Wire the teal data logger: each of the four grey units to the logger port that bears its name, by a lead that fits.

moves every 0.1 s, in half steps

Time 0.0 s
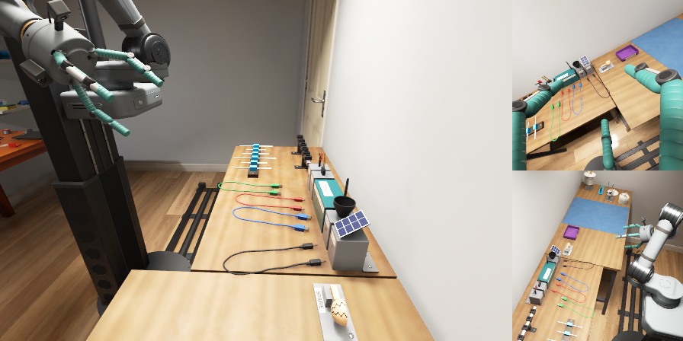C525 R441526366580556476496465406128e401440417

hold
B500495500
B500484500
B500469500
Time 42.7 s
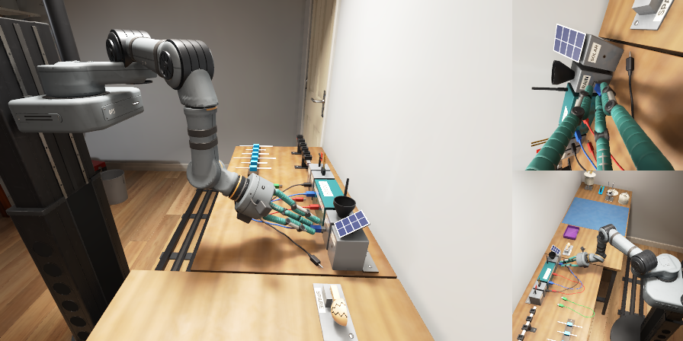C525 R535603374587549497473541413019e465508383

R509500499
R509498499
R511498498
hold
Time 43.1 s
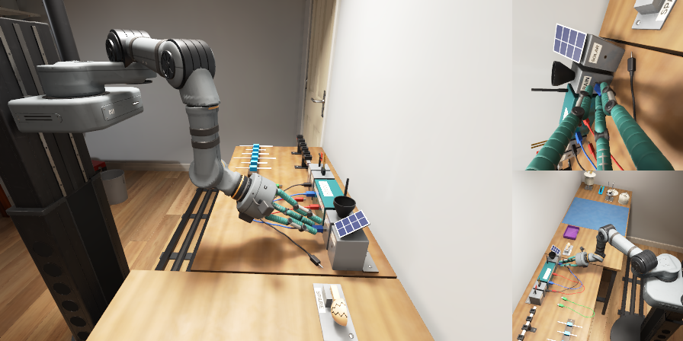C525 R536603374587550497473542413019e466508384

hold
hold
R512498500
R516498500
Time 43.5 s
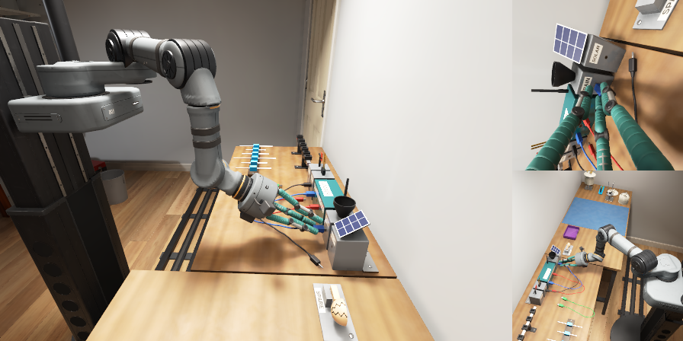C525 R537603374586550497473542413019e466508384

R521496499
R527496498
R530496499
R532496500497498495500
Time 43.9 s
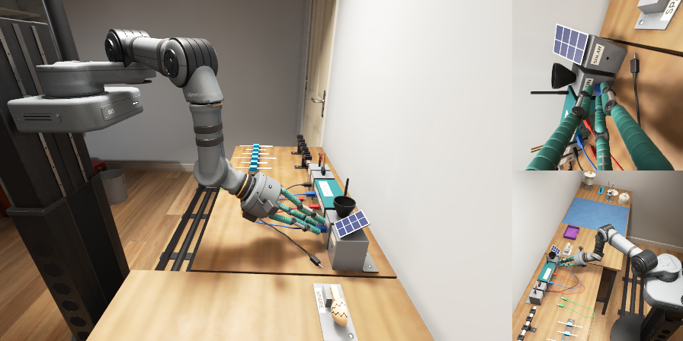C525 R538603374586551497472542413019e467508385

hold
hold
R523496500
R517498502
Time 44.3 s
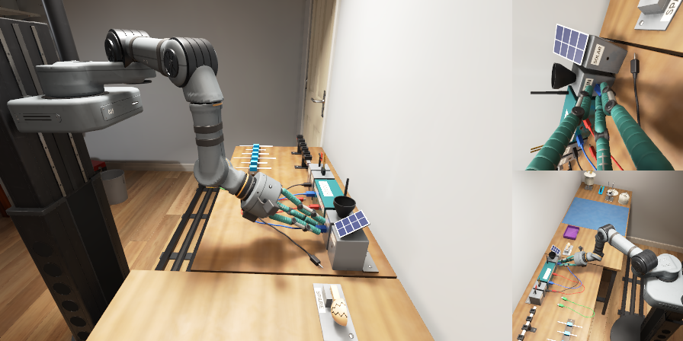C525 R538603374586551497472541413019e467508385

R512498500
R507500500
R501500502
R498502501
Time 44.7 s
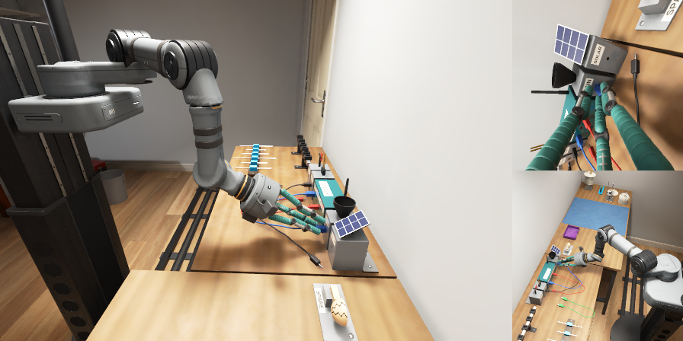C525 R538603374587549497473541413019e466509385

R497502502
hold
hold
R497502502501500502510
hold
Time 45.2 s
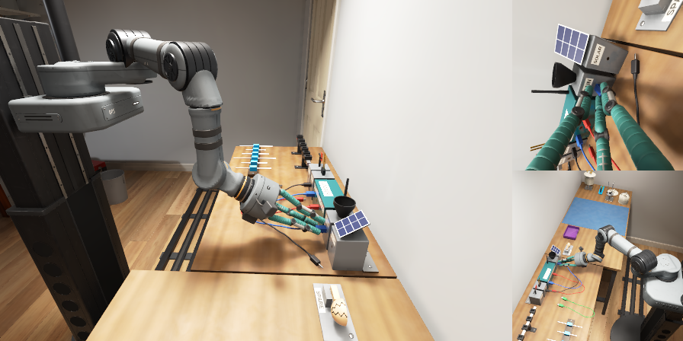C525 R538603374587549497473541413020e466509384

hold
hold
R493492500
R481478500
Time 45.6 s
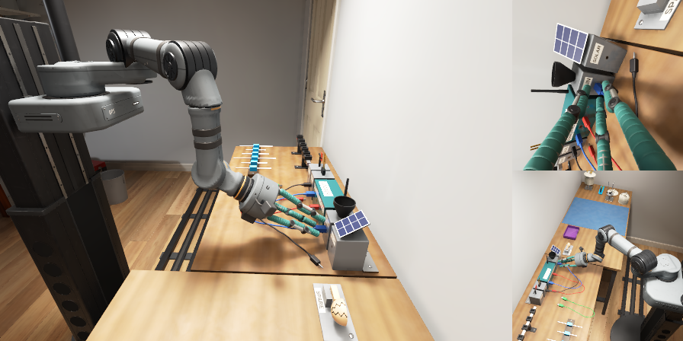C525 R537603374587549497473541413029e466508384

R473472502499504498500
R475476501500514500500
R483484503501524502500
R489494502501532502500
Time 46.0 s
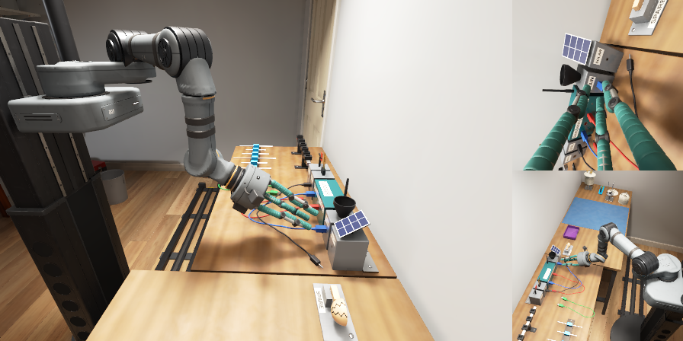C525 R532598374586550488465541416029e464502388

R491500501501536502500
R491502501503536501500
R493502500503536501500
R493502500501538502500
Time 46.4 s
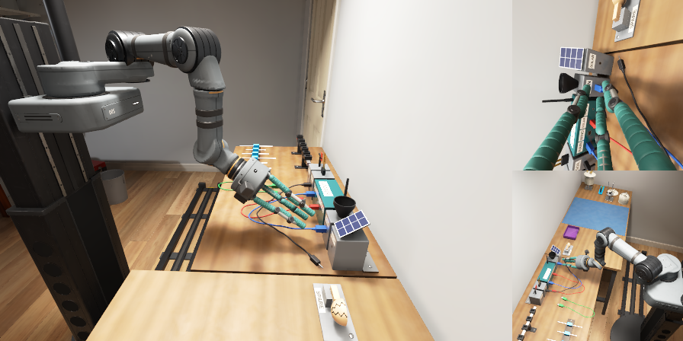C525 R530598374580551467444542429029e467502402

R492500502501538502500
R492500502501536502500
R491500501501536502500
R491500501501538502500
